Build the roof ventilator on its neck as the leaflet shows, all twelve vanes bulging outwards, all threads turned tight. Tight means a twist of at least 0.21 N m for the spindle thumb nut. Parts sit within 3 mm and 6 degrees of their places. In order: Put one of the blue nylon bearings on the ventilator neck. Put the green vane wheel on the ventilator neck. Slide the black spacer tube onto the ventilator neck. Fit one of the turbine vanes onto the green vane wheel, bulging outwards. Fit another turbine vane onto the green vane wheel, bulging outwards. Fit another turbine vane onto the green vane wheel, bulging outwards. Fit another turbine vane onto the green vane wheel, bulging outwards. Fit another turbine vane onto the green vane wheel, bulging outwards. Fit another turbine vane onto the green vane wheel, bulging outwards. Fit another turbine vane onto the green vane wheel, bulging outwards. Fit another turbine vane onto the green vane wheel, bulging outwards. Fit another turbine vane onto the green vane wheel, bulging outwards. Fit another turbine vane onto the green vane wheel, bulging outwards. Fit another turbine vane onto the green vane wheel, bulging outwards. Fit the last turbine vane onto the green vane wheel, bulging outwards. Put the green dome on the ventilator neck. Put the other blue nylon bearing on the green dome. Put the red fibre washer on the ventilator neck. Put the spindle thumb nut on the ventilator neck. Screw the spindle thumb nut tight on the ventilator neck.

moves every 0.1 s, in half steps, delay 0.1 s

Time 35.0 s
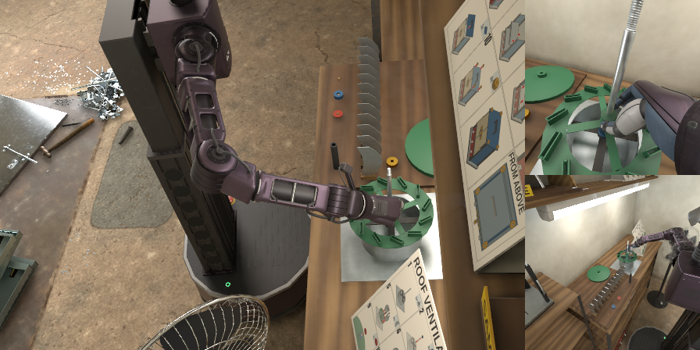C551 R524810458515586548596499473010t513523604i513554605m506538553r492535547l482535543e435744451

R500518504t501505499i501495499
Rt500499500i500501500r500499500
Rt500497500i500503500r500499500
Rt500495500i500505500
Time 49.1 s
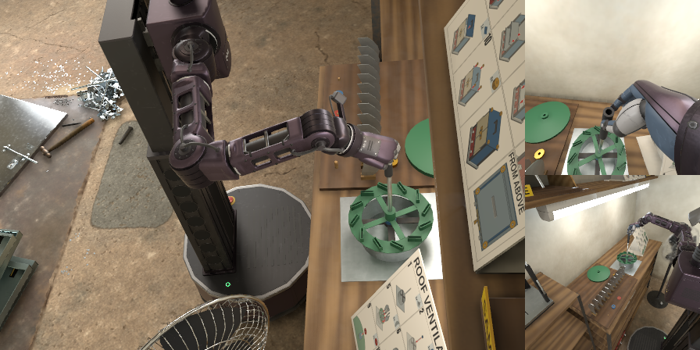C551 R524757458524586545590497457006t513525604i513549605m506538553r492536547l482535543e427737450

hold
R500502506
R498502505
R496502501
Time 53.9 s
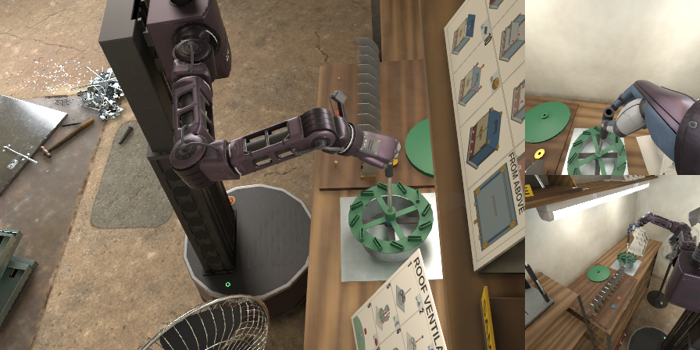C551 R524757458524586545590498457006t512525604i513549605m506538553r492536547l482535543e427737450

hold
hold
R501498502501500502500
hold
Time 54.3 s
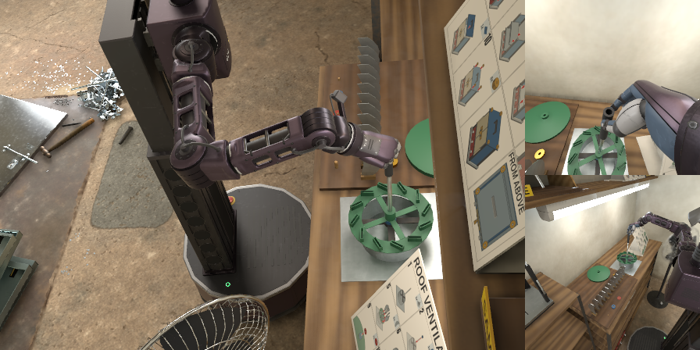C551 R524757458524586545590498457006t513526604i513549605m506538553r492536547l482535543e427737450

R503500501501500502500
R501502502
R501506502
R499506503
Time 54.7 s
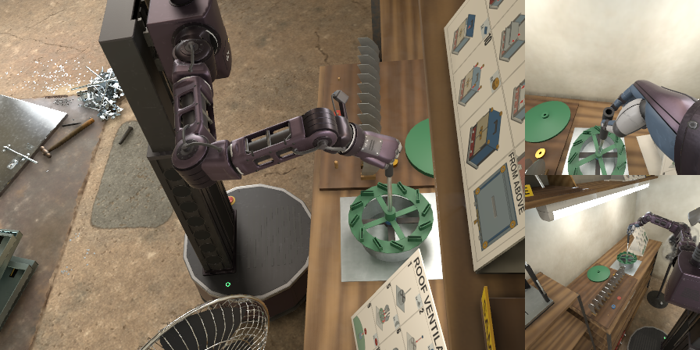C551 R524757458523586545590499457006t513526604i513549605m506538553r492536547l482535543e428737450

R499504503
hold
hold
R499518503
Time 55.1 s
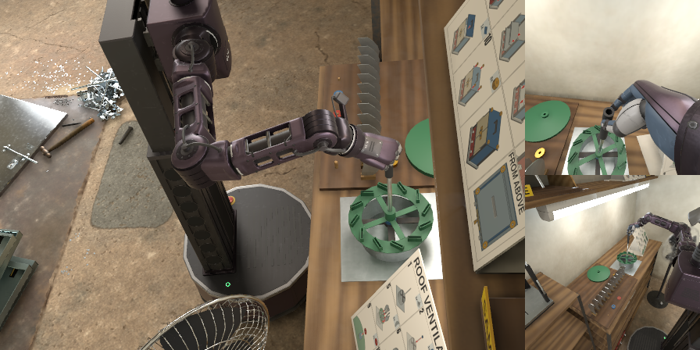C551 R524758458523586545590499457006t513526604i513549605m506538553r492536547l482535543e428738450

R499538503
R499566503
R499580503
R499594503
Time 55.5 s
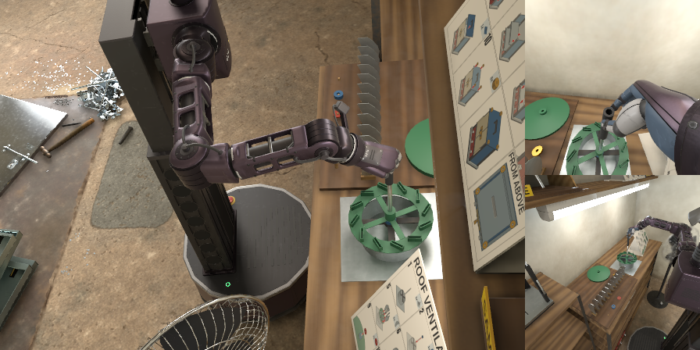C551 R524767458523586545590499457006t513526604i513549605m506538553r492536547l482535543e426738450

R499596503499500498500
R499592503
R499578503
R499558503
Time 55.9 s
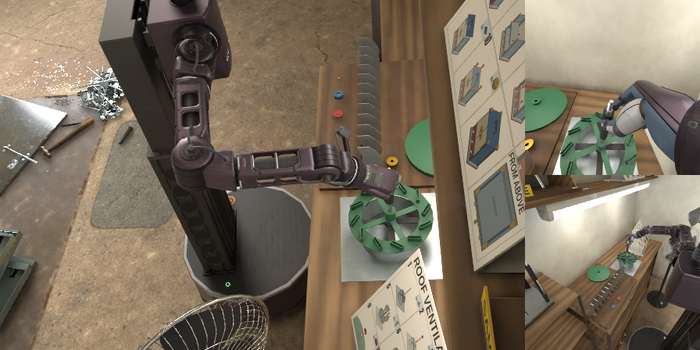C551 R524785458523586545590498457006t513526604i513549605m506538553r492536547l482535543e426739450

R500540504t501511497i502490497
R500518504t500504499i500496499
Rt500499500i500501500
Rt500497500i500503500
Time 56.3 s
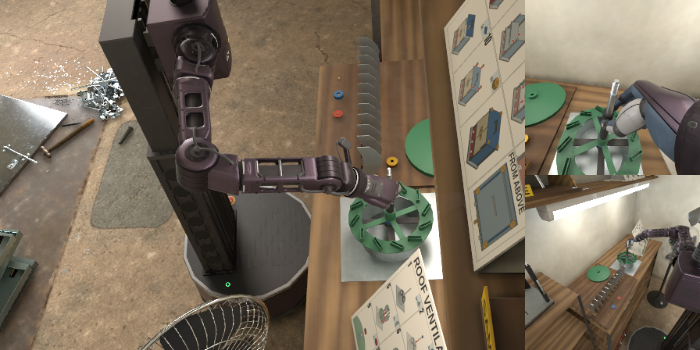C551 R524792458523586545590498457007t513525604i513550606m506538553r492536547l482535543e427740450

Rt500495500i500504500
Rt500490500i500512499m500498503r500500501l501498502
Rt500494500i500510499m500497504r500498505l501498503
Ri500506500m499499507r500499504l500499504
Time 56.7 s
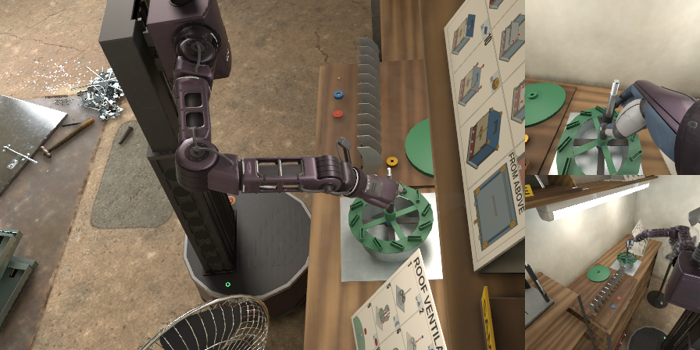C551 R524791458523586545590498457018t513517604i513559605m506537554r492535548l482534544e427740450

hold
Rm500501505r500500502l500500502
hold
Rr500500502l500500501
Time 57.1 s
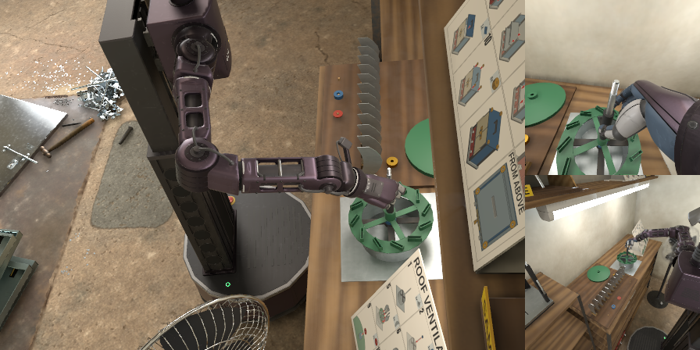C551 R524791458523586545590498457021t513516604i513562605m505536561r492534553l482533548e427740450

Rl500500501
Rr500500502l500500501
Rl500500501
hold
Rl501500501
hold
R497490499
R492474490
R486458486497496497500t500504500i500495500
